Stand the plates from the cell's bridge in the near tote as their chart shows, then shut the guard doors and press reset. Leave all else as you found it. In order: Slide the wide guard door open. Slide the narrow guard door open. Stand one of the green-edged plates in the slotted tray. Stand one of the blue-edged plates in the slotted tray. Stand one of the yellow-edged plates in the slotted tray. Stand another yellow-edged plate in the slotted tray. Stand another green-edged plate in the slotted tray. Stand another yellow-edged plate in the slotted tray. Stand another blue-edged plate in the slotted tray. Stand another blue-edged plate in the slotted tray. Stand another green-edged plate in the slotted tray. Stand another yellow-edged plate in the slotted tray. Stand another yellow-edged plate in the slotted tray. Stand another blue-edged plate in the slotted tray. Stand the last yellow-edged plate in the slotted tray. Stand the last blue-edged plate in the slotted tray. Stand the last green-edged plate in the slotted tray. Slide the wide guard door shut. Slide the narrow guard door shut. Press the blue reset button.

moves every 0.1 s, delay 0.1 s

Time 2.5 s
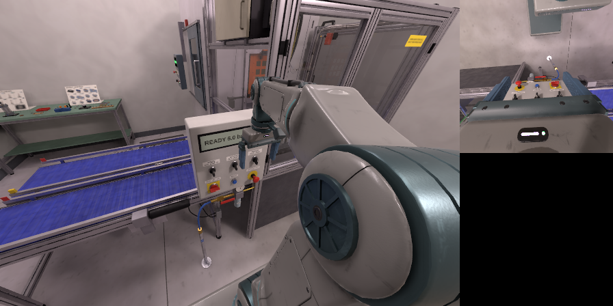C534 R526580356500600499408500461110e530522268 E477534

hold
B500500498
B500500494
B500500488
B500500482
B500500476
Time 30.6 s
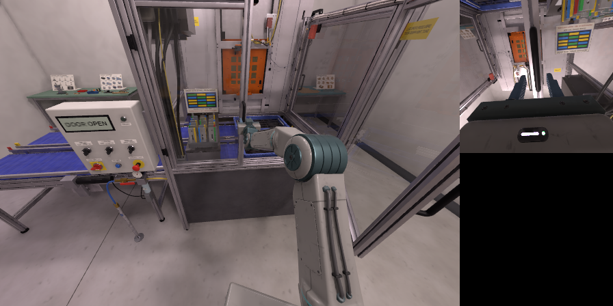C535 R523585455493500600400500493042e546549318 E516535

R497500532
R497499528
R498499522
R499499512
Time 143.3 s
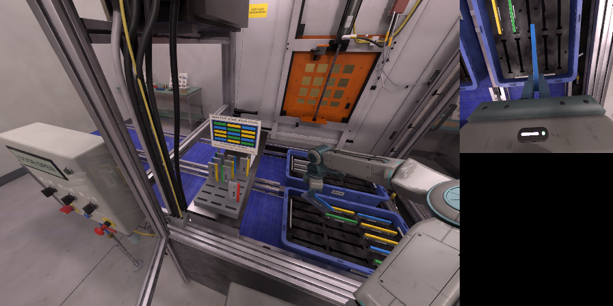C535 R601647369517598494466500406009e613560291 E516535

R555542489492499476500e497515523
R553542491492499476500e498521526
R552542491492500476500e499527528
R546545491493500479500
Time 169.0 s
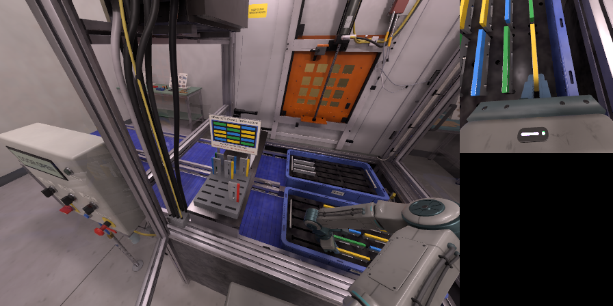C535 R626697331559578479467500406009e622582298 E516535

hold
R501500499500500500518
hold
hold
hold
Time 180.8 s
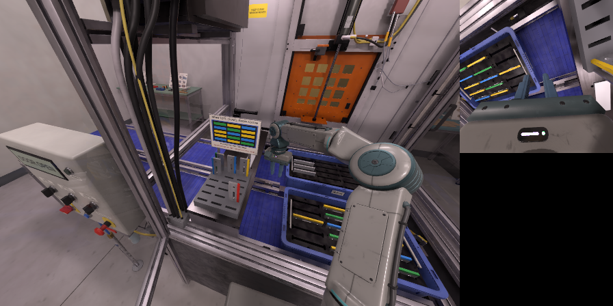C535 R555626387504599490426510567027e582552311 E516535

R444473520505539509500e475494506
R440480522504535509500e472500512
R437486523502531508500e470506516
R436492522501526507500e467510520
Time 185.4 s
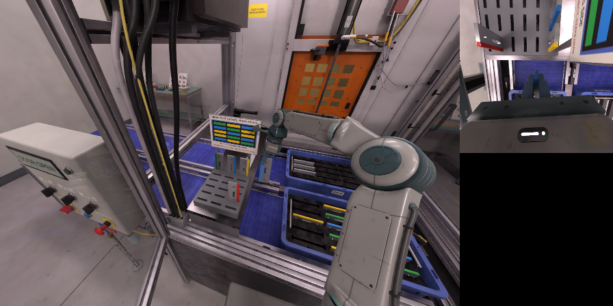C535 R543614392476597503519502598009e578546307 E516535

R545514493492459488500
R543513494492458487500
R542513495492458487500e504516515
R541513496491457488500e505515513
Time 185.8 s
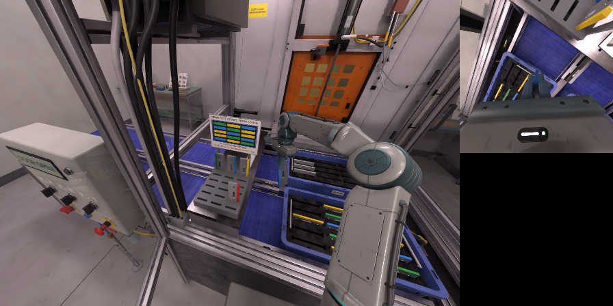C535 R562620389498599485462513592009e582552312 E516535

R541515497489458490500e505515511
R540516497487458491500e504514510
R539517497485459492500e504515511
R538519498482460493500e504516512
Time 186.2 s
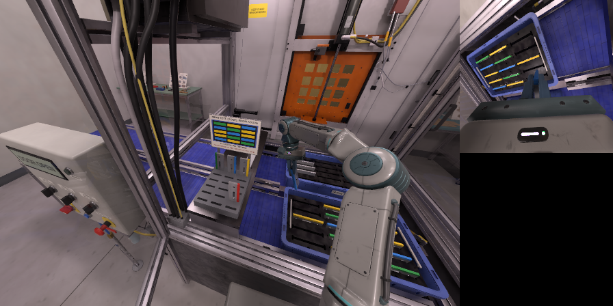C535 R581628387526593475417535544009e585559317 E516535

R537521498479461494500e503518514
R536521499476462494500e502520514
R534522499474464495500
R532524499472466495500
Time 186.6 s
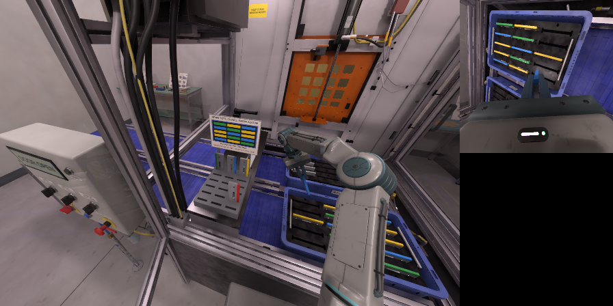C535 R595636386546583468411545489009e587565321 E516535

R531525500470467496500e490519517
R530524501469468496500
R529523502469469495500
R529525502469469495500
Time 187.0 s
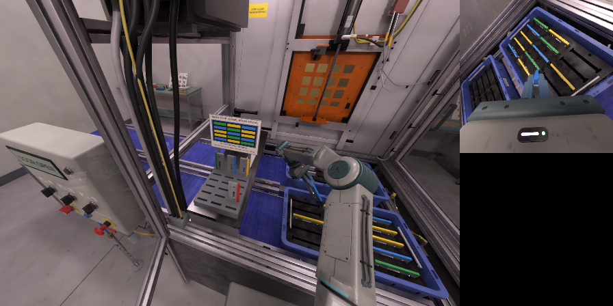C535 R609646386567564462432531434009e585573327 E516535

R528532503471471496500
R525538503475475496500
R517538502484484497500e504525509
R508532501493493498500
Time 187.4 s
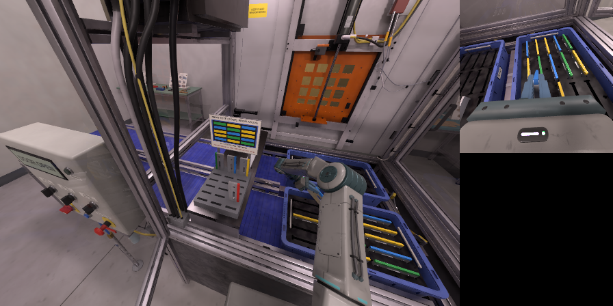C535 R620660386583547470465502406009e585582332 E516535

R503518500
R500506500
hold
hold
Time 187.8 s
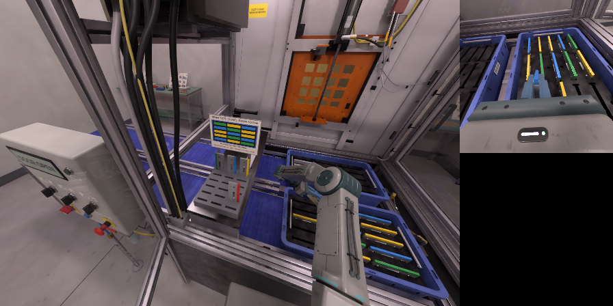C535 R621667386584545471467500405009e586588334 E516535

hold
R500506500
R498512501500500501500
R492514503502500506500
R485511505504500512500
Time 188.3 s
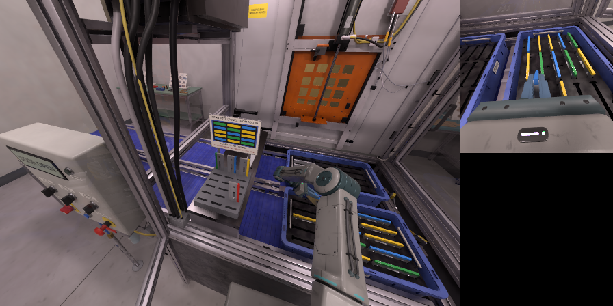C535 R621670387584546471467499406009e585590334 E516535

R480516506506500517500
R478520507507500520500e515498492
R479522507507500522500
R481522506507500522500
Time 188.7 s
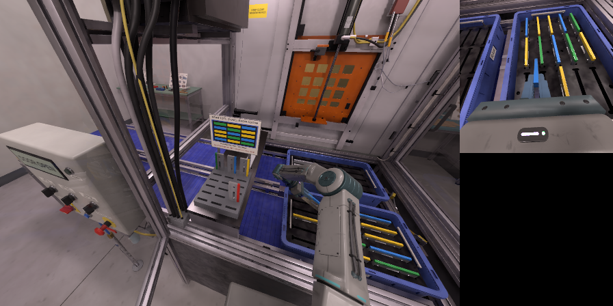C535 R614675389574562474467500405009e588589333 E516535

R479527506507500523500
R482527506507500522500
R486523505507500519500
R489519503506500516500e520508490
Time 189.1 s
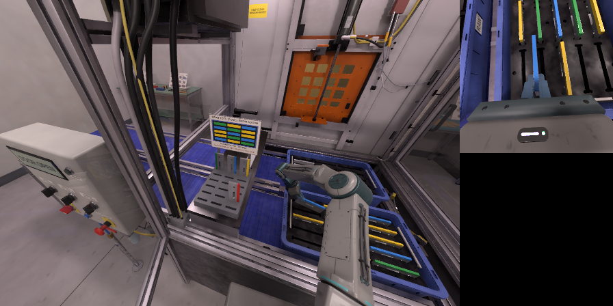C535 R606683391554582480467499406009e594591330 E516535

R493512502
hold
R498499499498500496500
R497496498496500489500
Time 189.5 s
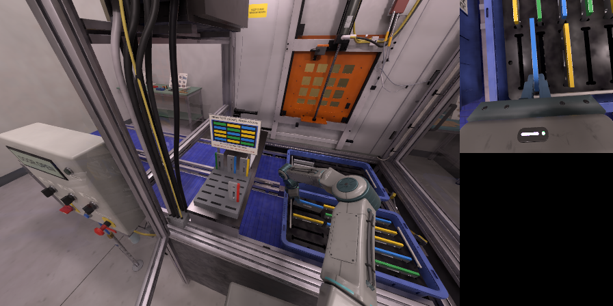C535 R603688392544588484467500406009e597593329 E516535

R496496496496500488500
R497498492497500492500
R499499493499500496500
R500499496500500498500
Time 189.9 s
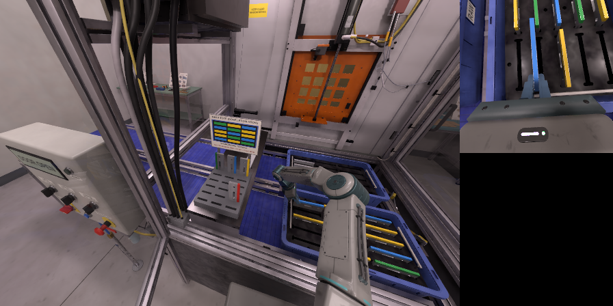C535 R602687390555581480467499406009e592592331 E516535

hold
hold
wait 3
R500501496499500499500
R500502493
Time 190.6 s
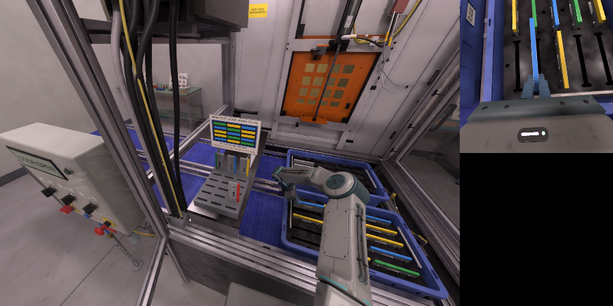C535 R602687389556580480467500406009e592592331 E516535

R500505495
R500507498
R498507500
R496505501
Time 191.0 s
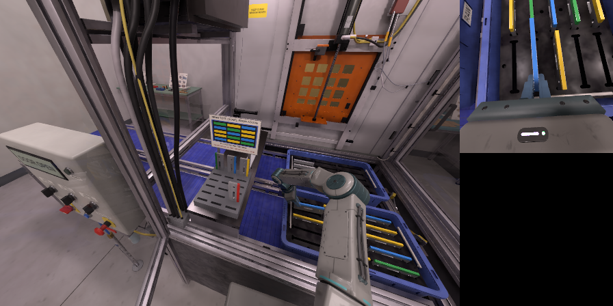C535 R601690387557580479467499406009e592593332 E516535

R497505501500500501500
R500508500501500503500e507506498
R502512499502500504500
R503514499502500504500
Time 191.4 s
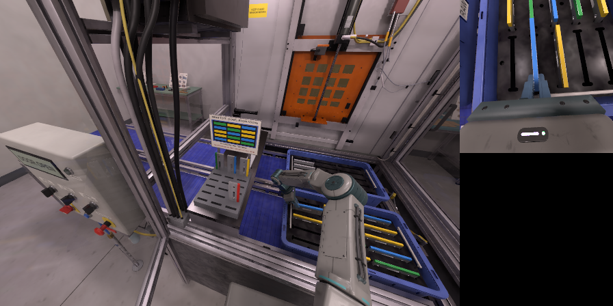C535 R601692388555581480467499406009e593594332 E516535

R501509499501500503500
hold
R500499500
hold
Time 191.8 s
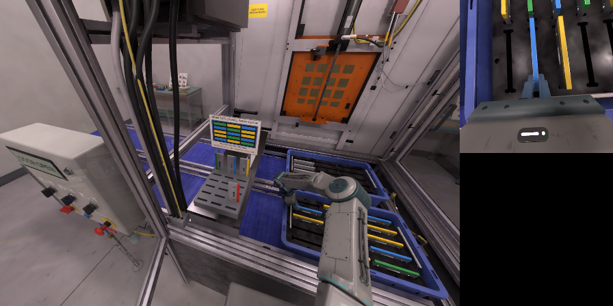C535 R601697387551584481467499406009e595596331 E516535

R500500500500500500518
hold
hold
hold
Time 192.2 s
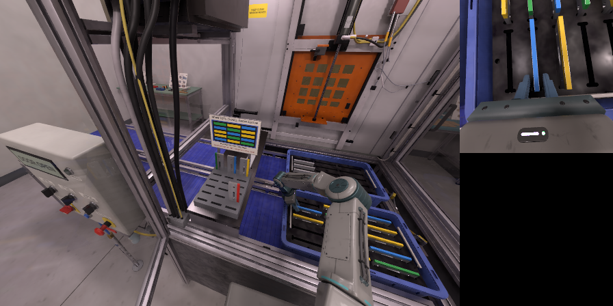C535 R601696388551584481467499406027e596596331 E516535

R500496500
R497479500501501500500
R492458501503504501500e501473491
R482445501508511504500e502465486
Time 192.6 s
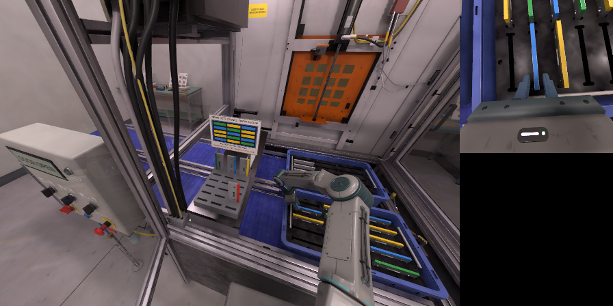C535 R600691388551584482466500406027e595594330 E516535

R474441500512519506500e502461482
R469440500515524508500e500459480
R467441500517526509503e499460479
R465442501517527509500e497462477
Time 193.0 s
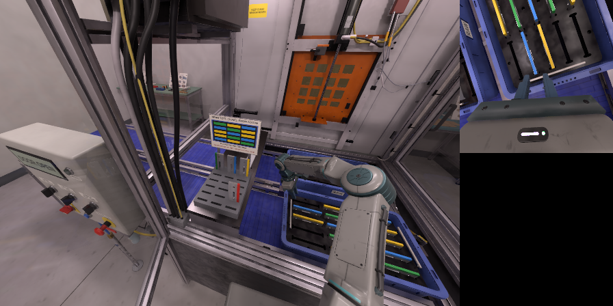C535 R588663388536592487437514424030e596573321 E516535

R462443502517527509505e494464478
R459444504518527509500e491465479
R457445505518527509509e488466479
R455448506518527509500e484468481
